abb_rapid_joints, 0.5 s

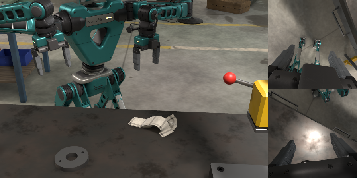R joints -1 104 22 119 -65 97 -140, 324 -360 182, 2 7 -100, 10 99 8, 94. L joints 98 17 -85 97 99 -97 81, 409 9 121, 0 0 -100, 0 -100 0, 94. Torso joints 129. Camera 1272 -801 619, -67 58 -46, 65 76 0
T_ROB_R: MoveAbsJ [-0.9,104.0,21.7,118.6,-64.6,97.4,-140.0], vmax, fine, tool0;
T_ROB_R: g_MoveTo 94.0;
T_ROB_L: MoveAbsJ [98.5,16.7,-84.7,96.5,99.0,-96.7,80.8], vmax, fine, tool0;
T_ROB_L: g_MoveTo 94.0;
Set_torso [128.6];

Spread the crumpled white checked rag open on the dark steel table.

T_ROB_R: MoveAbsJ [12.7,92.6,5.4,110.5,-68.0,96.3,-137.2], vmax, fine, tool0;
T_ROB_L: MoveAbsJ [98.4,16.7,-84.8,96.6,98.9,-96.6,80.8], vmax, fine, tool0;
Set_torso [129.4];
